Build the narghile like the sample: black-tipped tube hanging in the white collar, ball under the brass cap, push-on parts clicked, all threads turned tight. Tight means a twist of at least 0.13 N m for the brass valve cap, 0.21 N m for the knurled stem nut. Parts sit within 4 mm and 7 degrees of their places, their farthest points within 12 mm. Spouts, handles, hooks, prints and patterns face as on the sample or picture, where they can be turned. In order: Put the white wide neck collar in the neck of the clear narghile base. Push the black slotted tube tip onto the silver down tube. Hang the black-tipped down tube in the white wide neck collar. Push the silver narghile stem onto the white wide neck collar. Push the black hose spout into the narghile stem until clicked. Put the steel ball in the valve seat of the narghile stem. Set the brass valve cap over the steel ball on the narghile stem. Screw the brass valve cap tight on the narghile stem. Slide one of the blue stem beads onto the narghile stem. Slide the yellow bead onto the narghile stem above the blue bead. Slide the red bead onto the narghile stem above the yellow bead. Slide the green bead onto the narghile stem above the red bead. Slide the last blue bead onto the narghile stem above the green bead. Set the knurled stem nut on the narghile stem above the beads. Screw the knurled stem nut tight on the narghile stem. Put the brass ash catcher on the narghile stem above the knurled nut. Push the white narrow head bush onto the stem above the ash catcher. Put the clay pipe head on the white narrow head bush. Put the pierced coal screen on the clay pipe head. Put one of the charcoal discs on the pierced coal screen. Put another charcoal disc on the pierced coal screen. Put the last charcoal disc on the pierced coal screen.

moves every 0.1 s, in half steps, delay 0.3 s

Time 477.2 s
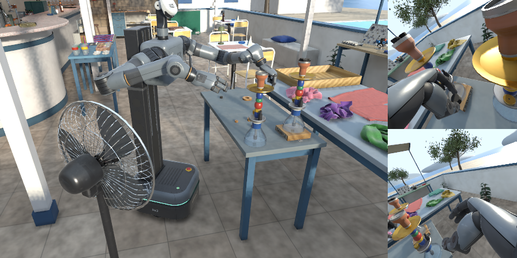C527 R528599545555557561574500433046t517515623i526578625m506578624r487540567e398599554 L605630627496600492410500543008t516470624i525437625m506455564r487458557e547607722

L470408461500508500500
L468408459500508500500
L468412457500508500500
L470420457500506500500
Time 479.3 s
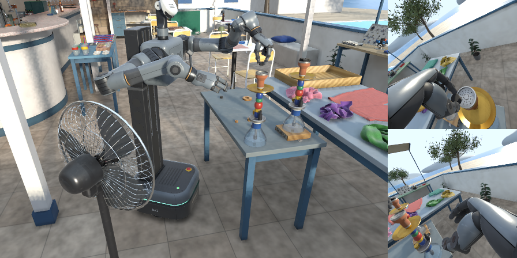C527 R528599545555558561574500433046t517515623i526578625m506578624r487540567e398599554 L585586601494600494417499555007t517470624i525436625m506455564r486457556e549582696

L500526502
L500520502t502492498i499508498
L500512500t501497499i500503499
Lt500501500i500499500
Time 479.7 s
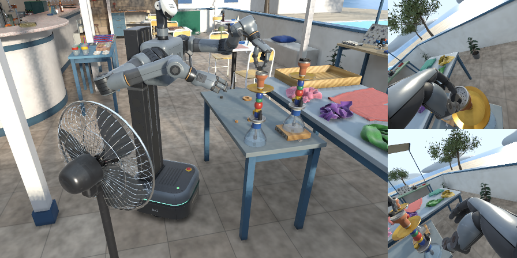C527 R528599545555557561574500433046t517515623i526578625m506578624r487540567e398599554 L584592598494600494417498555007t517470624i525436625m506455564r486457556e549584695

Lt500501500i500499500
Lt500502500i500498500
Lt500502500i500498500
Lt500506500i500495500m500500502r500501502
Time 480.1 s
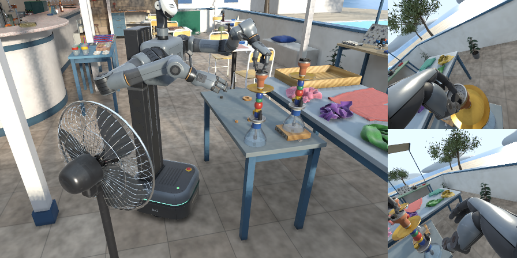C527 R528599545555557561574500433046t517515623i526578625m506578624r487540567e398599554 L584595598494600494417498555009t517471624i525435625m506455564r486457556e549586696

Lt500505500i500497500m500501505r500501505
Lt500503500m500500506
Lm500500506r500501505
Rt500497501i500504501m500496498 Lm500500506r500501505
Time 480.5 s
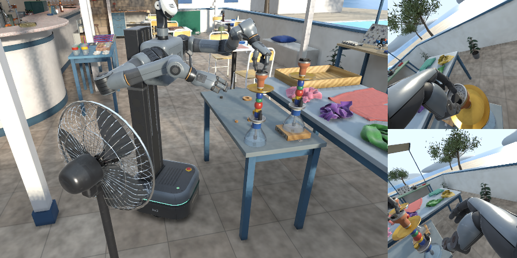C527 R528599545555557561574500433046t517515623i526578625m506578624r487540567e398599554 L584595598494600494417498555013t516474624i525433625m506455564r486457556e549586696

Rt500489501i501513501m500480488 Lm500501505r500501505
Rt500479500i502522500m500468469 Lr500501504
Rt500476498i502523498m500472459
Rt500482497m500484467
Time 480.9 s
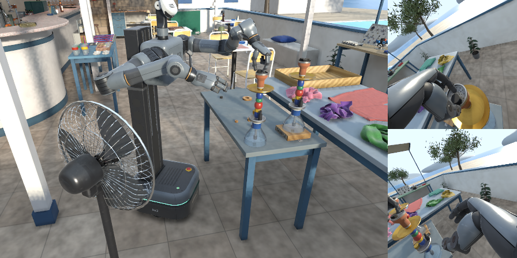C527 R528599545555557561574500433047t517515624i526579625m506577624r487540567e398599554 L584595598494600494417498555017t516477624i526431625m506456571r487459563e549586696

Rm500496480
hold
Rm500500495
hold
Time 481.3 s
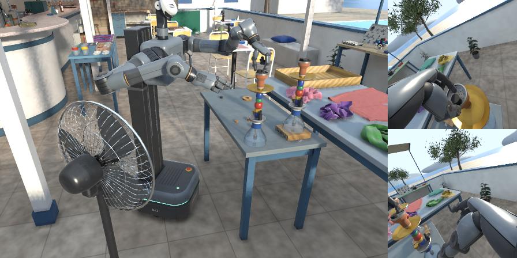C527 R528599545555557561574500433067t517491623i529604624m506544584r487540567e398599554 L584595598494600494417498555016t516477624i526431625m506457574r487460566e549586696

hold
hold
hold
hold
hold
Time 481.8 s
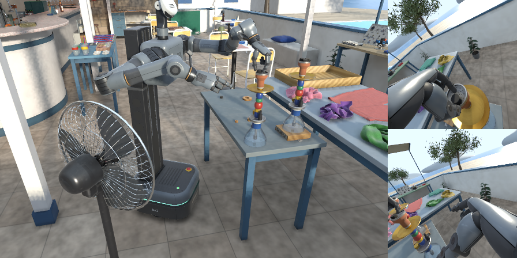C527 R528599545555557561574500433070t516488622i529605624m506544575r487540567e398599554 L584595598494600494417498555016t516477624i526431625m506457574r487460566e549586696

R510514504498498500500t500507502i500499501 L500482502t500501500i500499500
R518530509494494498500t500514502i499493501 L500466506498498500500t500503500i500497500
R527550529490490498500t500518502i499489501 L504460534490494502500
R532562553486486497500i498486501 L507464568480490505500
R533566573484486497500t500511500i499488500 L510480596472486507500
R534566583482486497500t500512500i499489500e517480485 L511494612468486507500
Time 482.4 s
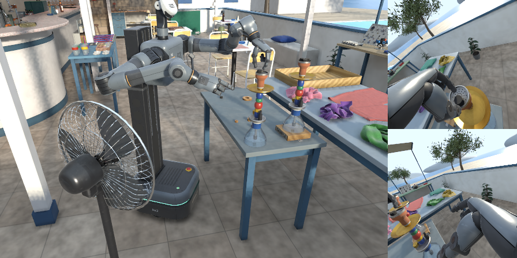C527 R531604547554559560576497435059t517496624i528600625m506544575r487540567e399599553 L584590599494600493416499554019t516478624i526429625m506457574r487460566e549584696

R532566585484486497500t500507500i499489500e529484481 L509502616468486507500
R530564583484486497500t500505500i499490500e535512482 L505508612468484507500
R528562583484486497500i499495500e542548488 L503512608468484507500
R530560585484486497500i500497500e546572494 L503512608470486507500
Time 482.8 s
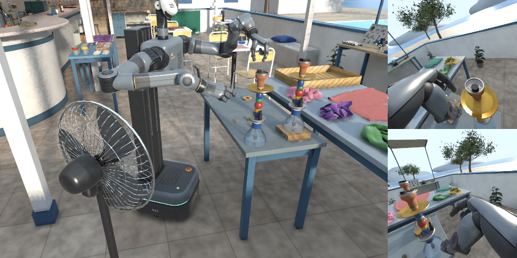C527 R538619562548566558583488445036t517512624i527585625m506544575r487540567e403596550 L586586620491595471411506545021t516479624i526428625m506457574r487460566e551593715

R530560587482488499500e552586502 L503514612470486507500
R534560587482488501500i500496500e558592509 L505514612468486507500
R536560588482488501500t500508499i499490498m500500498r500500498e567588515 L503516612468484507500
R536560588482488503500t500501500i500500499m500501500r500500499e571582523 L501518610468484507500
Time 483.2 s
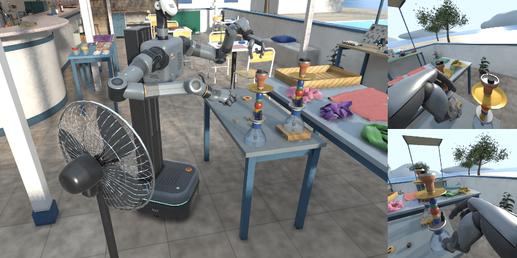C527 R544631578544571555587481455030t517514624i526578625m506544575r487540567e412604547 L587588640491587451407510534021t516480624i526428625m506457574r487460566e543608738

R538560584482490505500i500503500m500500501r500500501e573578529 L499518610468486507500
R540560584482492505500t500497500m500500501r500500501e578570535 L499518610468486507500
R542560584482494507500 L499520608468486507500
R546558582480494509500 L497520608468484507500
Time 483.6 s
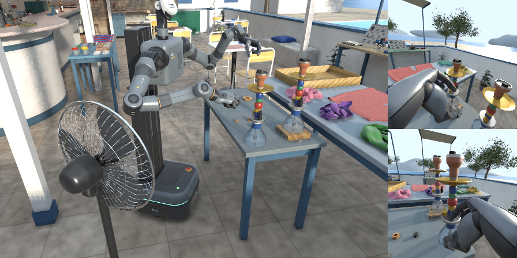C527 R553646599538579548591476467023t517518624i526573624m506544574r487540566e426623550 L588591666495569428402512519021t516480624i526428625m506457574r487460566e526623756

R550558580480494511500 L495520608468484507500
R554558578481496513500 L493520608468486507500
R559560573479498515500 L491520609468486507500
R565560569479500517500 L489520605468486507500
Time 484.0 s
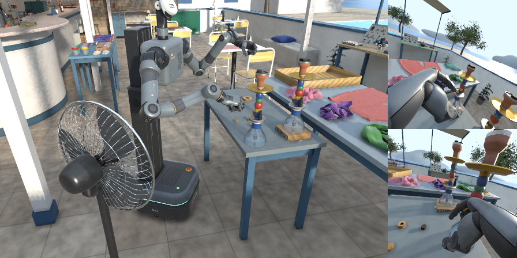C527 R563659617531588537594478474028t517516624i526577625m506544575r487540567e444637559 L587594690501550413401510504021t516480624i526428625m506457574r487460566e506636761

R571558561481504519500 L488518591472488507500
R574558551481506521500e605488569 L487514575478490505500
R572552535483506521500 L488510551484492505500
R565544519487506519500 L489506531490496502500
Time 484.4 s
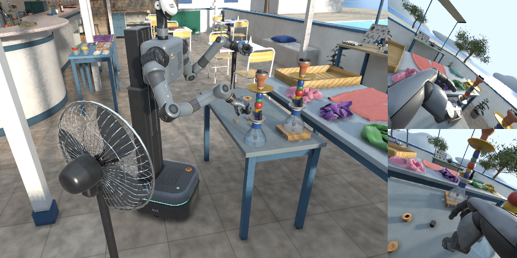C527 R576673633519595523596486478028t517516624i526577625m506544575r487540567e467643572 L585598713509528404400504492021t516480624i526428625m506457574r487460566e489645759

R546534510491506514500 L493502514494498500500
R526522503494504508500
R512512499498502504500 L500498498
hold
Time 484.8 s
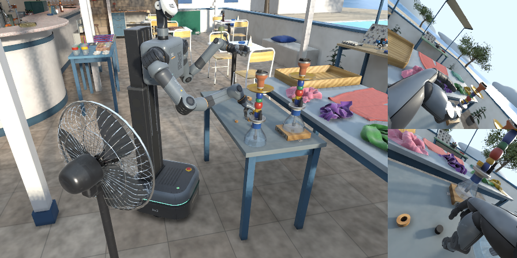C527 R591684639505599510597498475028t517516624i526577625m506544575r487540567e487640587 L583599723513518402401500487021t516480624i526428625m506457574r487460566e482648756

hold
hold
hold
R502514504t500505500i499495500
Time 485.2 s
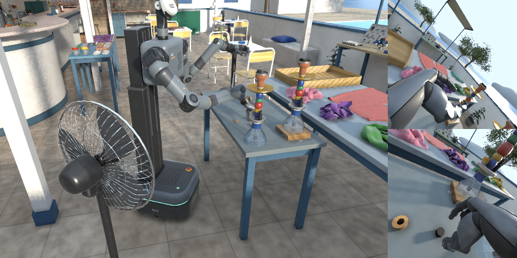C527 R593686640502600509596500473028t517516624i526577625m506544575r487540567e492638592 L583599723513517402401500486021t516480624i526428625m506457574r487460566e481648756

R502530506i500496500r500500499
R502536508t500503500i500498500r500500499
R502534506t500504500i500496500r500500501
R502528502r500500501
R500522502t500501500i500498500
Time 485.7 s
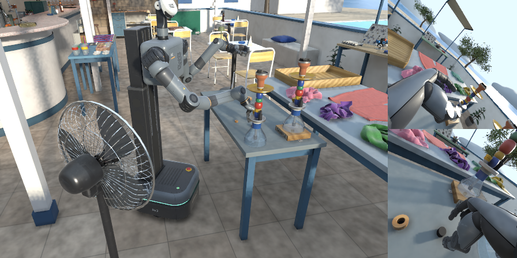C527 R593689640502600509596500473023t517519624i526573625m506544575r487540567e492638593 L583599723513517402401500487021t516480624i526428625m506457574r487460566e481648756

Rt500501500i500498500
R500502500t501505499i500494499m500500499r500500498
R500500498t500501500i500498500m500500501r500500499
Ri500501500m500500501
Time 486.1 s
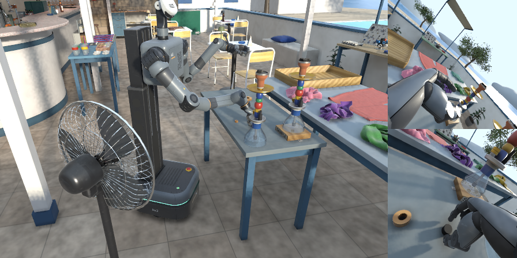C527 R594696641502600509596500473018t517522624i526570625m506544575r487540567e492639596 L583599723513517402401500487021t516480624i526428625m506457574r487460566e481648756

Rr500500501
hold
Rt500505500i500496500m500500499
hold
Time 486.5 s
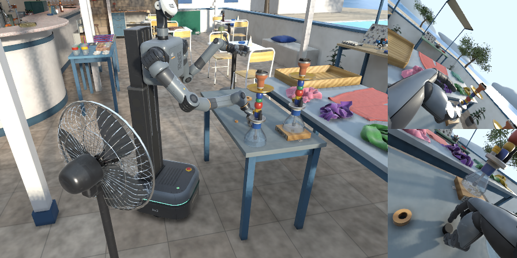C527 R594696641502600509596500473015t517524623i525568625m506544575r487540566e491639596 L583599723513517402401500487021t516480624i526428625m506457574r487460566e481648756

Rt500505500
Rt500504500i500495500
Rt500504500
Rt500500499i500499500
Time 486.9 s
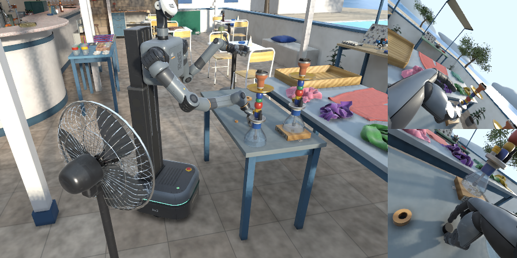C527 R594696641502600509596500473011t517527623i525566625m506544575r487540567e491639596 L583599723513517402401500487021t516480624i526428625m506457574r487460566e481648756

Rt501504499i500496499r500500499
Rt501508498i499492497m500500497r500500497
Rt501510498i499490497
Rm500500497r500500497
